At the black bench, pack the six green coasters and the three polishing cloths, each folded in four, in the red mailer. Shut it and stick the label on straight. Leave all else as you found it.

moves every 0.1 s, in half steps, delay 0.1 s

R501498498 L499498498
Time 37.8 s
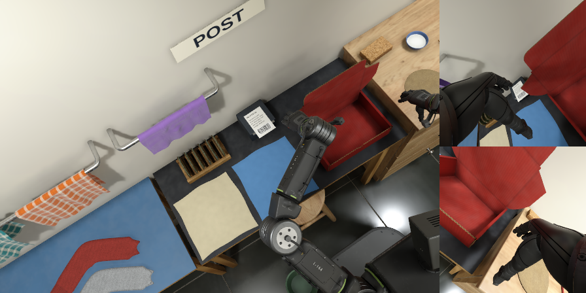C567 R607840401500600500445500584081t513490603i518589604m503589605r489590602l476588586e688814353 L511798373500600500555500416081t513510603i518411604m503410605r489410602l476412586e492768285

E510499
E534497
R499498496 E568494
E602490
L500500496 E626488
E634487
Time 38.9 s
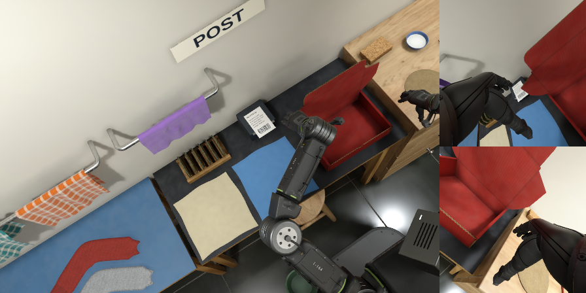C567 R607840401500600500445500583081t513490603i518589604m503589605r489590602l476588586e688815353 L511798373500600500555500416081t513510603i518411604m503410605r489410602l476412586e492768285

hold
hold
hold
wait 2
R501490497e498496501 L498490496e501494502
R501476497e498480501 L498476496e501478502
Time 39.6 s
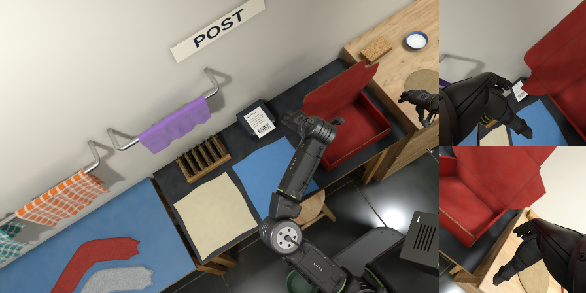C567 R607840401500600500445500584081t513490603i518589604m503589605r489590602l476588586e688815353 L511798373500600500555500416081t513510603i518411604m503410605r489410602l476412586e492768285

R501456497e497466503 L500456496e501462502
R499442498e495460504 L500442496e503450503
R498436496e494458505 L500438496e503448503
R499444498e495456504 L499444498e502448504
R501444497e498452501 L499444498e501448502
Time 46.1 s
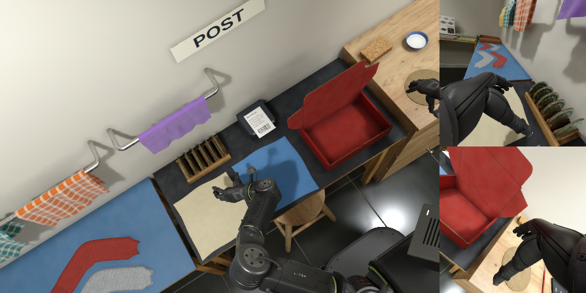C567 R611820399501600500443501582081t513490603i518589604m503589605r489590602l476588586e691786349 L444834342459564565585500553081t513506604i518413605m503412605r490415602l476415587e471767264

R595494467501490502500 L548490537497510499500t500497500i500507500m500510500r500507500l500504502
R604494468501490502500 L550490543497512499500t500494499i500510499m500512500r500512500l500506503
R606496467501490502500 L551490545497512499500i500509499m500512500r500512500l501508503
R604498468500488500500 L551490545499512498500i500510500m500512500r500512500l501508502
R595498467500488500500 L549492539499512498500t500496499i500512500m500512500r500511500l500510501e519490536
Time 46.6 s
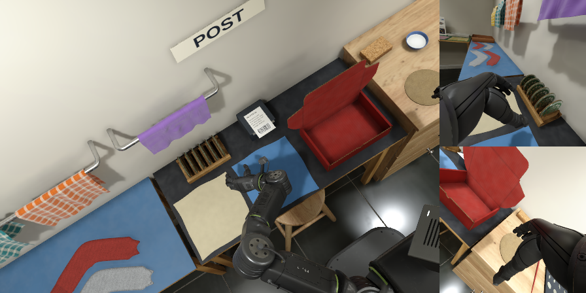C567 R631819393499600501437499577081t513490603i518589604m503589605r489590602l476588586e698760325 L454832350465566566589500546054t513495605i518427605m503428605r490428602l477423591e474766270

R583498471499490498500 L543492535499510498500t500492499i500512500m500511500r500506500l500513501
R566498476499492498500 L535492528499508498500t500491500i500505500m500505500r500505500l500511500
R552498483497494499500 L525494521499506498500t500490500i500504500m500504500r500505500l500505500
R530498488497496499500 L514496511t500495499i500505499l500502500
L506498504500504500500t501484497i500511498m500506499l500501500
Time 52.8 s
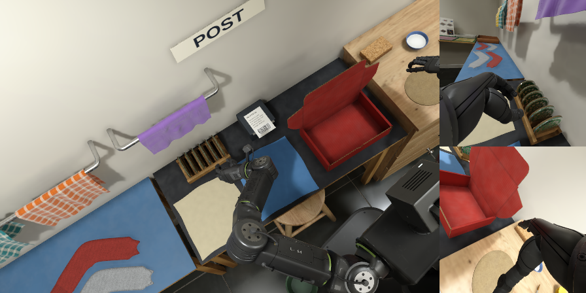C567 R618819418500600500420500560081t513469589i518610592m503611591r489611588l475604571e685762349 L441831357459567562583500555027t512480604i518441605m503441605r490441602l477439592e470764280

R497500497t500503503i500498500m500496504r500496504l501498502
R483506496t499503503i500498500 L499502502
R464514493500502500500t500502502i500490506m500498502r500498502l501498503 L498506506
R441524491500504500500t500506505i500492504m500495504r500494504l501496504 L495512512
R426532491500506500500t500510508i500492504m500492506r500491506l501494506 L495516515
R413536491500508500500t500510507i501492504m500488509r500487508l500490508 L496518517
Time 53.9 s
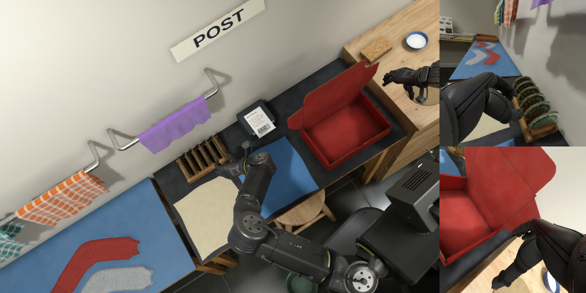C567 R594830415501600500424501565081t513486601i518586605m503587605r489587602l476587586e676762370 L440836362459567562583500555027t512480604i518441605m503441605r490441602l477439592e470768286

R412518458502496501500t500509502l500498501 L494522522497504497500
R410516454502492501500t500506502i500497501m500497500 L494522522497506497500
R411514450502490501500t500505501i500499500m500499500l500503499 L493522520497506497500
R411512447500490503500t500499500i500503499m500504500r500503500l501500500e420678565 L492520522496506499500t500499500m500501500l500501500
R414506444499490502500t500496499i500505499m500506500r500505500l501501499e402656555 L493520520496504499500
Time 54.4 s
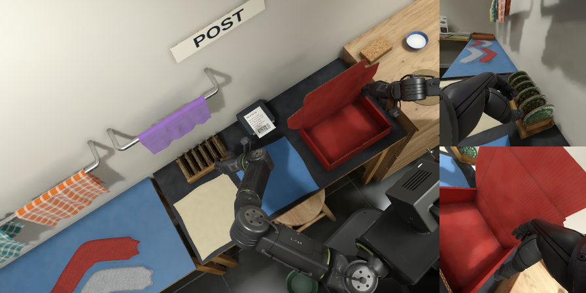C567 R574834407501600500422500563073t513496605i518582606m503580605r489582602l476584588e668787388 L438841368462569562585500552027t512480604i518441605m503441605r490441602l477439592e471772290

R415500439500490500500t500497499i500504499m500504500r500503500e395608551 L494520519r500501500l500502500
R414496434500490500500t500493498i500506498m500507499r500507499l499505497e392546552 L496518517498502499500t501495499i500503499m500501499l500501500
R419494432502490501500t500497499i500501500m500502500r500502500l500500501e403494551 L495516515t500498500i500502500m500502500r500502500l500501500
R427492437502490501500t500494498i500506498m500506499r500506498l500505497e408464545 L497512513t500496500i500502500m500502500
R439492442500490500500t500497499i500501500m500501500r500500501l500500501e420458537 L498512511t500501500l500501500
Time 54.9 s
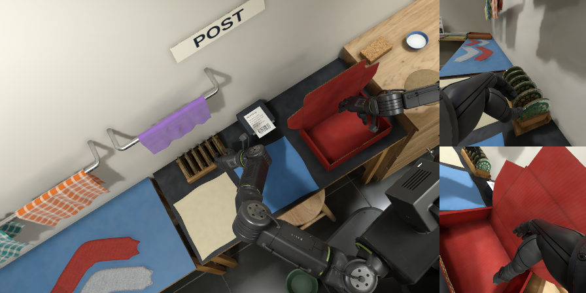C567 R557835396500600500418500558081t513490603i518588604m503589605r489589602l476587586e647807400 L437845372464571561586500551022t513477604i518443605m503442605r490442602l477440592e473776295

R453494454500492500500t500495497i500505497m500506497r500506498l500506496e432464526 L499510510t500498500i500501500
R465496464t500491495i500510494m500510494r500508495l500509493e447474518 L499506507t500501500
R479498479t499489493i500513492m500511493r500511492l500509493e470484511 L497502503
Ri500511492m500509494r500509494l499506494 L500500500
R497498495500498500500t500495497i500506495l499504496
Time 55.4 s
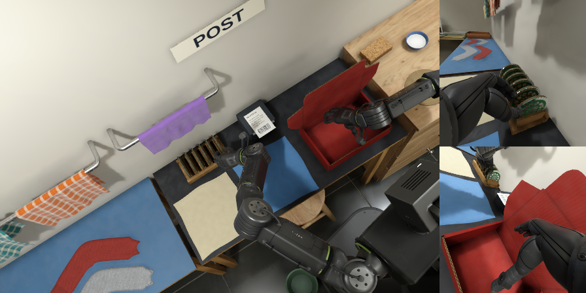C567 R545834386500600500415500553081t513479598i518597601m503600599r489599597l477596579e633800406 L436848375464571561586500551020t513477604i518444605m503444605r490443602l477441592e473778297

Ri500503497m500502499
hold
R501498498i500501499
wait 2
L500500500
L497504503t500501500i500499500r500501500l500501500
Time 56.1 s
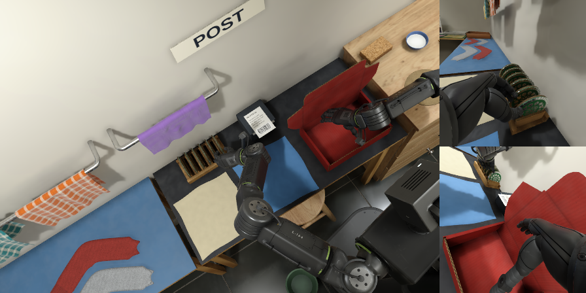C567 R544834385500600500415500552081t513475595i518604595m503604596r489604593l476599577e632800406 L436848375464571561586500550020t513477604i518444605m503444605r490443602l477441592e473778297

L498506506t500496500i500502500m500501500e499520504
L496508507t500499500i500501500e500520506
L496508507t500497500i500502500r500501500l500501500e502518507
L496508507t500501500i500499500e505512510
L496508507i500499500
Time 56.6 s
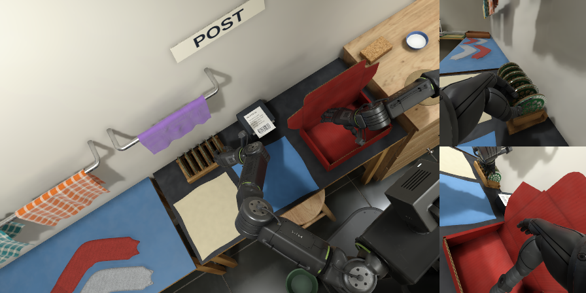C567 R544834385500600500415500552081t513475595i518604595m503604596r489604593l476599577e632800406 L435850377464571561586500551017t513475604i518446605m504445605r490444602l477443592e474781298

L496508507
L496508507i500501500
L496506507i500501500
L496508507e502520507
L498506506e500522506
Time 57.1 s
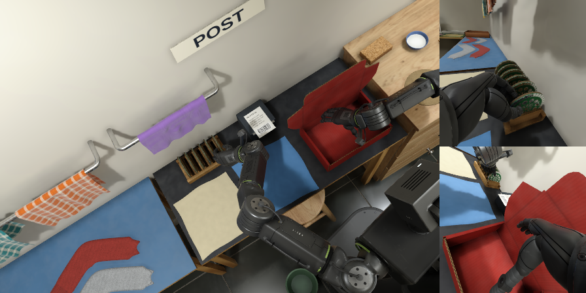C567 R544834385500600500415500552081t513475595i518604595m503604596r489604593l476600576e632800406 L434852379464571561586500551018t513476604i518446605m504445605r490445602l477443592e474783300

L499506504e498522499
L497504503503500500500e498518499
hold
L498500499
hold
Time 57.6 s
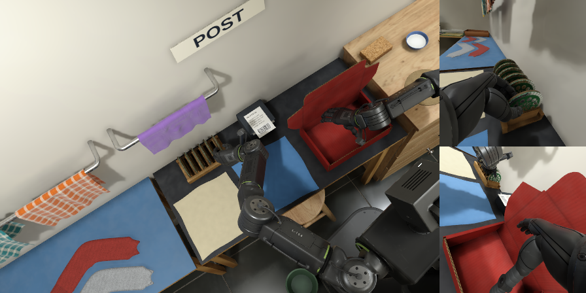C567 R545834385500600500415500552081t513475595i518604595m503604596r489604593l476600576e632800406 L434853380464570561586500551018t513476604i518446605m504446605r490445602l477443592e474786300

hold
Lt500497500i500503500m500503500r500504500l500504500
Lt500496499i500502499m500501500
Lt501487496i500506498m500503499
Lt502478491i500511496m500505498
Lt503476490i499512496m500506498
Lt502483492i499511496m500505498r500504500l500504500
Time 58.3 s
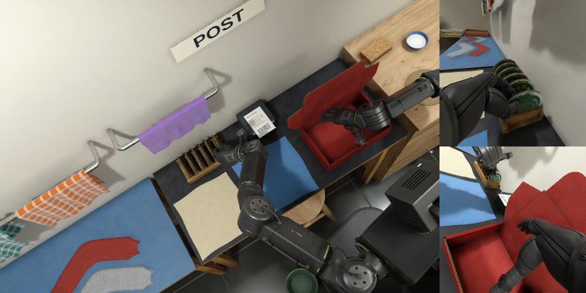C567 R544834385500600500415500552081t513475595i518604595m503604596r489604593l476600576e632800406 L434853380464570561586500551001t513464601i518451604m503450604r490449602l477447592e474786300

Li499513495m500507497r500505500l500505500
L500498497t502484492i500515495m500508497r500504498
L498498496t502483491r500505498l500503500
Lt503481491r500503499
Li499515493m501508497r500502499l500502500
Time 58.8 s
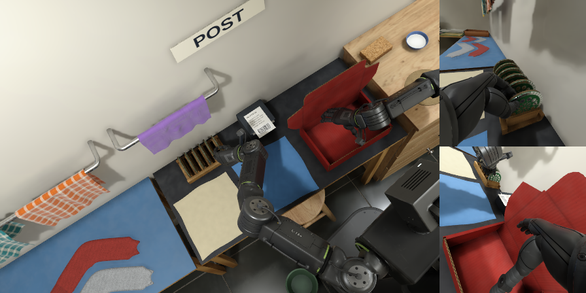C567 R544834385500600500415500552081t513475595i518604595m503604596r489604593l476600576e632800406 L433853380464570561586500551000t513464602i518452605m503451604r489452602l477452592e474786300

Lt502480490
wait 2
L501490498
L501482498
L500468497
L500460497t502479489i499515494r501501500
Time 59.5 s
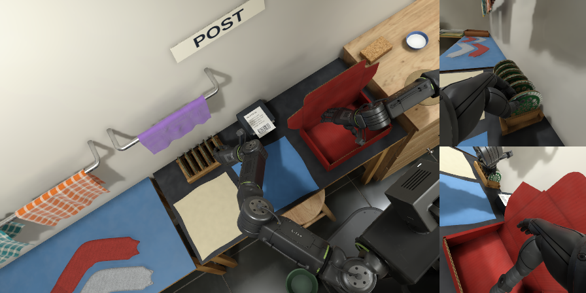C567 R544834385500600500415500552081t513475595i518604595m503604596r489604593l476600576e632800406 L433852380464570561586500551000t514465602i518452604m503452604r489452601l477454592e474786300

L501456496
L501456498
L501462498
L501472498
hold
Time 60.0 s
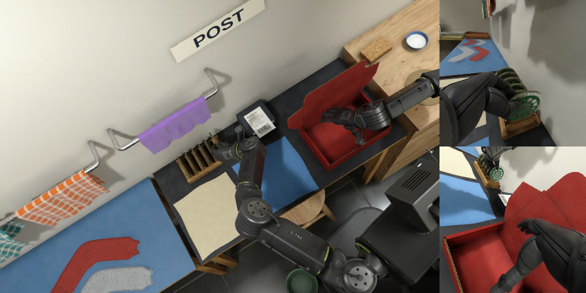C567 R544834385500600500415500552081t513475595i518604595m503604596r489604593l476600576e632800406 L433844380464570561586500551000t514465602i518452605m503452605r490451602l477454592e473781298

hold
hold
L509494492502500494500
L519488484505502485500
L528480477510504477500
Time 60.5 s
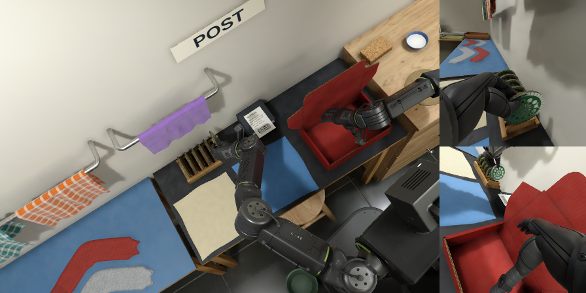C567 R544834385500600500415500552081t513475595i518604595m503604596r489604593l476600576e632800406 L434842380465571562586499551000t514465602i518452605m503452605r490451602l477454592e473779297

L535474472512506471500i498516493r500501500
L540472469515506465500
L544472467514506462500
L549476465516506461500t501480490i501517492r500503499
L551480465516506461500
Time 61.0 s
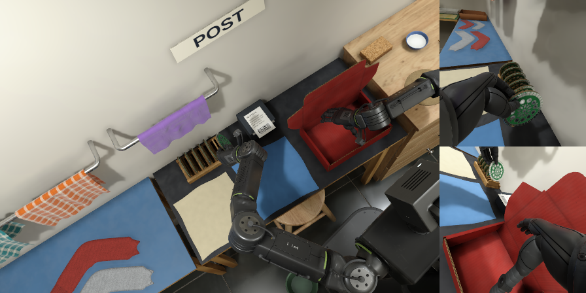C567 R544834385500600500415500552081t513475595i518604595m503604596r489604593l476600576e632800406 L442837375482571568585476547000t513464602i516451605m503452604r490452602l477454592e468775286

L560486465516508461500
L567492465516508461500
L577498463514508462500e490500444
L588502463514506462500
L598502463516506461500
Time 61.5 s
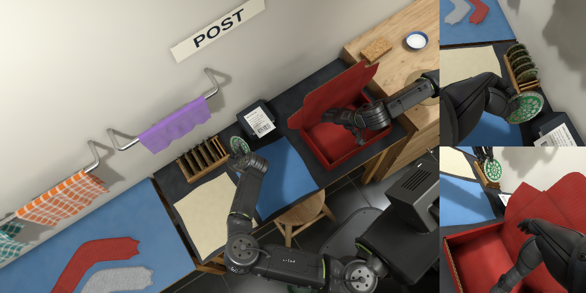C567 R544834385500600500415500552081t513475595i518604595m503604596r489604593l476600576e632800406 L455834368505564576576448539000t513465602i520452605m503452604r490452602l477454592e465774271

L608504464516506461500
L614504466516508461500
L618506467516508461500
L621506473516508461500e497518476
L622508476516508461500
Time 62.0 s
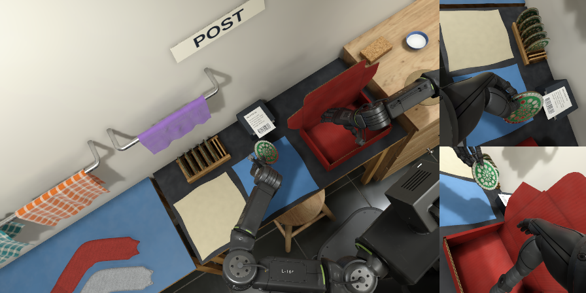C567 R544834385500600500415500552081t513475595i518604595m503604596r489604593l476600576e632800406 L478835360525551582560425528000t513465602i520453605m503452604r490452602l477454592e463777261

L618508483516508461500
L614508488516508461500
L606508497516506461500
L598510503516506461500
L591514510517508462500
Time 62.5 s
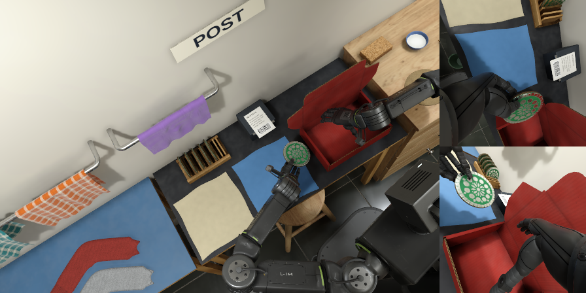C567 R544834385500600500415500552081t513475595i518604595m503604596r489604593l476600576e632800406 L501836357539534585540410518000t513465602i520453605m503452604r490452602l477454592e463783260

L588520515517508462500i497517491m501506497e499546528
L584524520517508462500e501554530
L580524527514506462500
L578520538512506468500t504478489i502515493m500505498
L576514550510504477500
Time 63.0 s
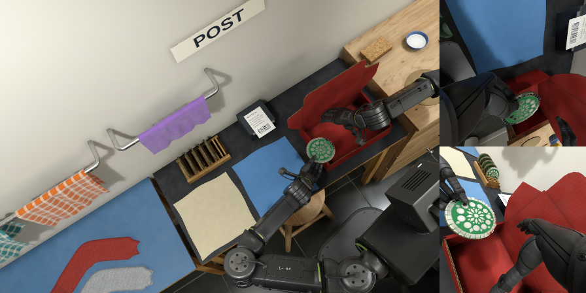C567 R544834385500600500415500552081t513475595i518604595m503604596r489604593l476600576e632800406 L522839361550509586510401504000t511465602i514453604m504453604r490453601l477454592e463794266

L567508560
L557504565e523532583
L545502558e521516574
L536502544
L520500525
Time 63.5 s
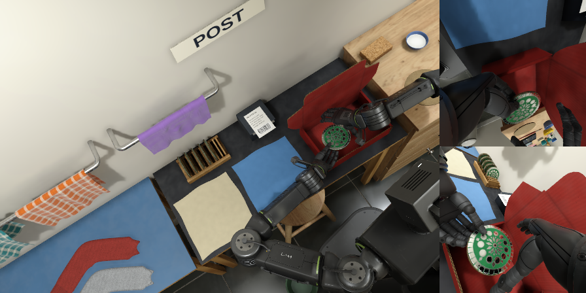C567 R544834385500600500415500552081t513475595i518604595m503604596r489604593l476600576e632800406 L535841372552500585500400500000t512465602i516452604m504452604r490453602l477454592e467803281

hold
hold
L501498498
hold
Li501517493r500501500
hold
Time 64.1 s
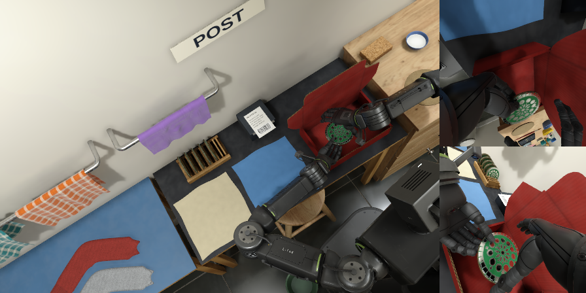C567 R544834385500600500415500552081t513475595i518604595m503604596r489604593l476600576e632800406 L538841377552500585500400500000t512465602i516452604m504452604r490453602l477454592e468804286

hold
R500502497
R500506497t500501500i500499500m500499500e502496501 L500498497500500503500
R501512496e500494500 L500498500502500507500
R501516496r500499500e502490501 L500498500503500508500
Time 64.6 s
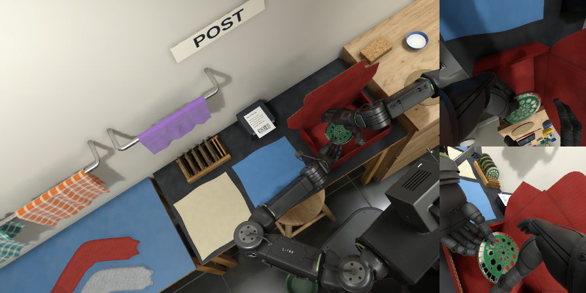C567 R544835385500600500415500552081t513475595i518603595m503604596r489604593l476600576e632800406 L538841377552501585501400500000t512465602i516452605m504452605r490453602l477454592e468804286

R500518494e499492502 L500498500503500508500
R500518494i500500501m500500501l500500499e499494502 L501498498503500508500
R500518494t500503502i500500501e499496502 L500496500501500508500
R500518494499500502500t500500501e500498500 L500496500501500508500
R500514494e500496500 L500496500502500507500
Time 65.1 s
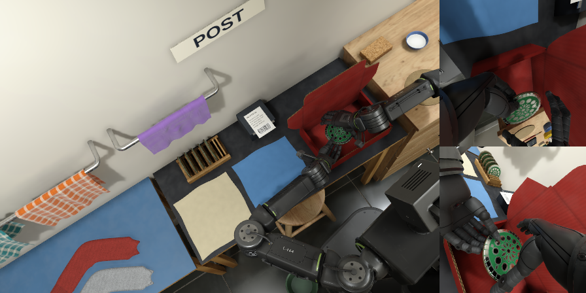C567 R544839385500600500415500552081t513476595i518603596m503604597r489603594l476598577e632798406 L538841377552502585507400499000t512465602i516452605m504452605r490453602l477454592e469804287

R500510497t500499499e500496500
Re497494500 L500498497502500504500t505478488i500517491
hold
hold
hold
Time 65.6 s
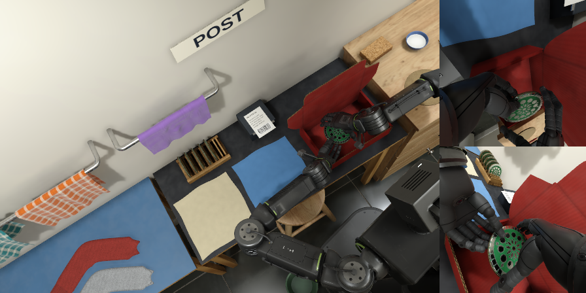C567 R544841384500600500415500552081t513476595i518603596m503604597r489603594l476598578e633797406 L538841378552504585511401498000t514465603i521453604m504452605r490452602l477454592e469804287

hold
Rt500504503i500492505m500493504r500495504l500495504
Rt500511507i500487508m500488507r500490507l500490508
Rt500511507m500488507r500489507l500495504
Rt500508504i500500499m500495503r500495503l500497502
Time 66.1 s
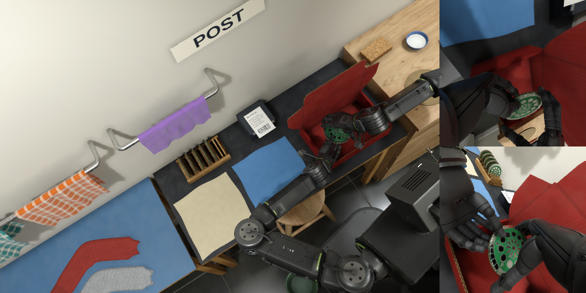C567 R544841384500600500415500552081t513480599i517598600m503597601r489599597l477592583e632797406 L538841378552504585511401498000t514466603i522454604m504452605r490451602l477454592e469804287

Rt500505502i500498501m500499500r500494502l500498502
Rt500508502i500491503m500499499r500494501l500497502
Rt500512503i500489504m500497500 Li495516491r501503499
Rt500513503i500489504r500496501
Rt500511502i500491503m501497500r500496501
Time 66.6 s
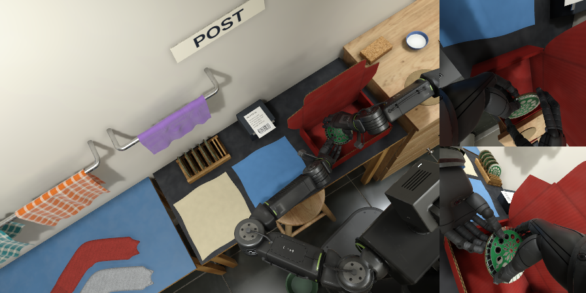C567 R544841385499600500415500552081t512493604i517592603m503592603r489588601l477587587e632797406 L538841377552504585511401498000t513466603i520454604m504452604r490451603l477454592e469803287

Rr500498501 Li501514494
Rt501506501i500491503m500496502r500498500l500497502
Rt501500501i501493502m500498502r500499500
Rt500497500i501495502 Lt506476487i495516492
Rt500495499
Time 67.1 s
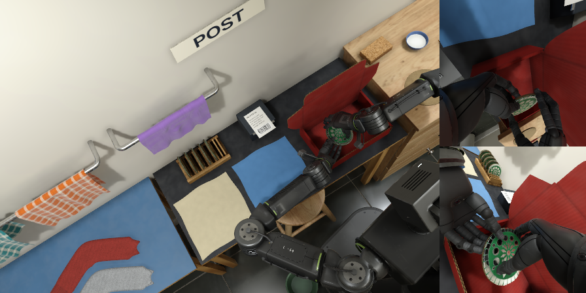C567 R544841385499600500415500553074t513502606i517588604m503589605r489585602l477584588e632797406 L538841377552504585511401498001t512467603i523455604m504452605r490451603l476454592e469803287

Rt500495499i501497501m500501500
Rt500495499i500498501 Lt508476487i497515492l502502499
R500498497
hold
Li494517491l501500500
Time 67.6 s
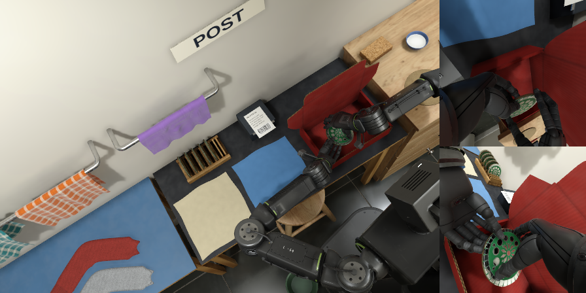C567 R544841385500600500415500552081t512495605i517589604m503589605r489585602l477583588e632797406 L538841377552504585511401498001t512467603i523455604m504453604r490452602l477455591e469803287

hold
hold
Ri501498501r500501500 Lt508475486i498515492m500504498l501500500
Rt500495498i501502499m500504498r500506498l500505497 Li499514493
Rt500488495i501508496m500510494r500513495l500511493
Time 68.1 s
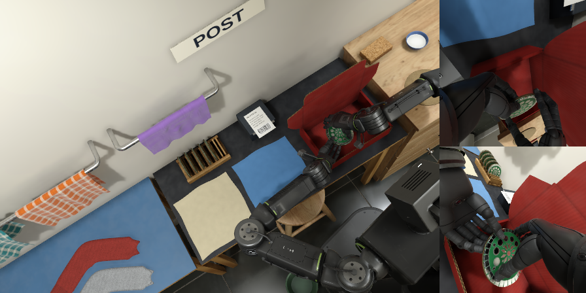C567 R544841385500600500415500552081t512494605i517589604m503589605r489585602l477583588e632797406 L538841378552504585511401498001t512467603i518454604m504453604r490452602l477454591e469803287

Rt501483492i500511494m500513493r501512495l500513491 Li496517491l500499500
Ri500511492m500509494r500510495 Li493518490
R501500498t498493495i500510492r500507496l500505496
Rt499498498i500505496l499504496 Lt505476487i499516492
Rt500499499i500501499m500501500
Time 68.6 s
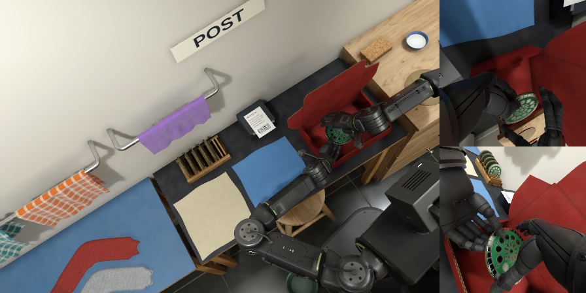C567 R544841384500600500415500552081t512477597i517601597m503602597r489601596l477597579e632797406 L538841378552504585511401498000t515466603i517453604m504453604r490454602l478453591e469803287

Li500515493m500503499r499502499
Li502514494
Lt502478488
Lt501479489i503516494m500506497r500501500
Li502519492m500505498
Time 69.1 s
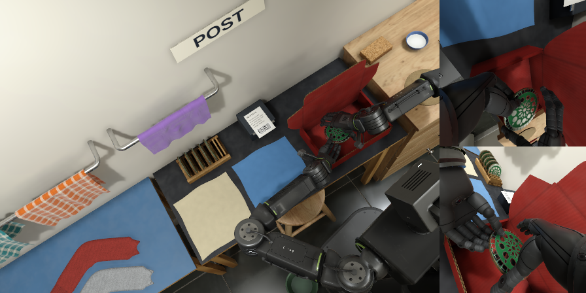C567 R544841385500600500415500552081t512476596i517602596m503603597r489603594l476598578e632797406 L538841378552504585511401498000t518463602i514451605m504453604r489456601l478453591e469804287

hold
Lt498481490i501521491r500501500
hold
hold
R501500496 L501498498502500504500t497480490r500501500
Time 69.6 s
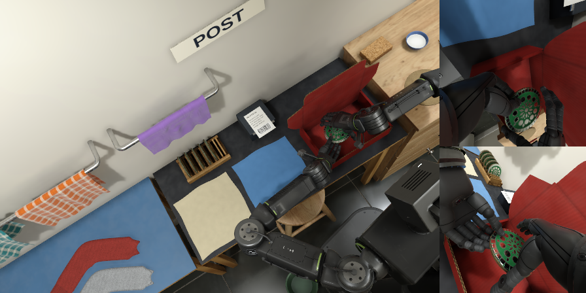C567 R544841385500600500415500552081t512476596i517602596m503603597r489603594l476598578e632797406 L538841378552504585511401498000t518462602i515451605m503454604r490457601l478453591e469804287

Rr500501499e499490502 L503498497502500510500
L503496497503500515500t496481490
R503500497t501499499i500501499m500501499 L503496497503500521500
L503494497504500522500
R501502498501500498500 L504494495505500525500t495481489i503521490m500504499r500501500
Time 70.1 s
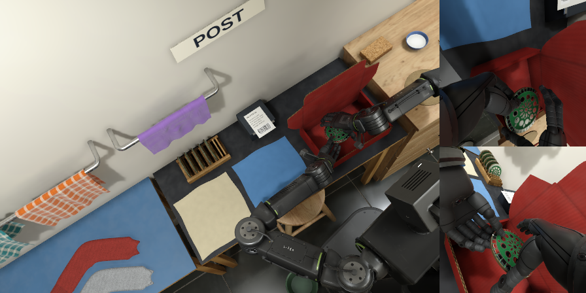C567 R544841384500600500415500552081t512476596i517602596m503603597r489604593l476598578e632796406 L538840378552506585517402497000t518462602i514450605m503455604r490458601l478453591e469803289

L504494495505500525500
Rr500501500 L504494495505500525500
L503494497504500522500t494480489
L503494497504500520500
R501500496 L503496497503500515500
